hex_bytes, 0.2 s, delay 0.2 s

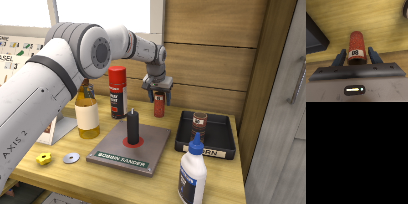R 39 350 790, 14 94 31, -92 1 39, 65. Camera 418, 1 41 91, 100 -2 0

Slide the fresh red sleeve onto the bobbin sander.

8027F4800800800800753
